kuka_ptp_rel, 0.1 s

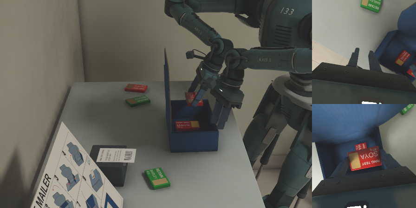R joints 92 19 -108 121 62 -90 125, 392 -65 125, 41 -18 -89, -35 -94 3, 90. L joints 103 50 -111 121 77 -71 72, 437 190 158, 26 -1 -96, -1 -100 0, 29. Torso joints 414. Base. Camera 1076 1255 850, -34 -83 -45, -92 38 -1

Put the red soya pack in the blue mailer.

R: PTP_REL {A1 0.68, A2 -0.60, A3 0.12, A4 -0.33, A5 0.84, A6 0.16, A7 0.19}
R: GRIP(86.2)
L: PTP_REL {A1 0.38, A2 -0.03, A3 0.23, A4 0.02, A5 0.51, A6 -0.34, A7 -0.14}
SET_torso({t1 -3.3})
